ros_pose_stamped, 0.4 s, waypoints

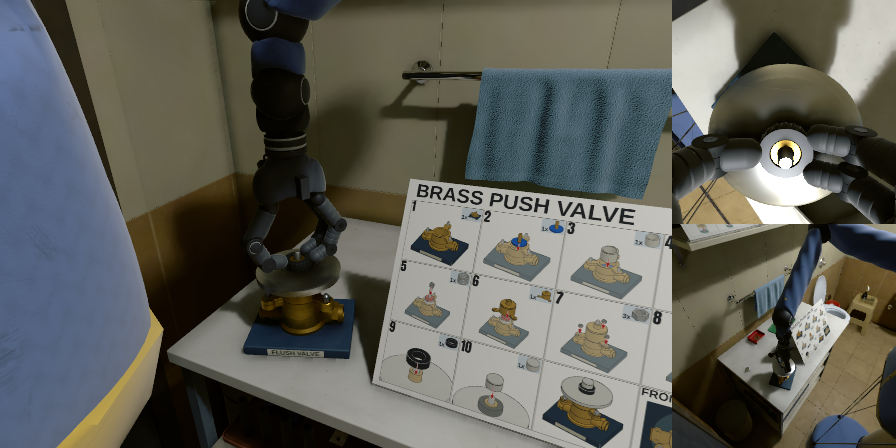R 604 17 933, -1 -1 -100, 82 -57 0, 32, tips 0 -28 158, 15 27 160, -15 26 160. Camera 70 -281 1276, 84 36 -42, 37 -93 -4
pose: {position: {x: 0.6037, y: 0.0170, z: 0.9327}, orientation: {x: 0.887, y: 0.461, z: -0.006, w: 0.002}}
gripper: {position: 0.0325}
thumb: {thumb_x: 0.0000, thumb_y: -0.0285, thumb_z: 0.1580}
index: {index_x: 0.0152, index_y: 0.0267, index_z: 0.1597}
middle: {middle_x: -0.0152, middle_y: 0.0264, middle_z: 0.1602}

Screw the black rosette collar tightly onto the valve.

pose: {position: {x: 0.6047, y: 0.0180, z: 0.9326}, orientation: {x: 0.997, y: 0.071, z: -0.006, w: 0.005}}
gripper: {position: 0.0176}
thumb: {thumb_x: 0.0000, thumb_y: -0.0134, thumb_z: 0.1508}
index: {index_x: 0.0152, index_y: 0.0130, index_z: 0.1538}
middle: {middle_x: -0.0152, middle_y: 0.0114, middle_z: 0.1538}
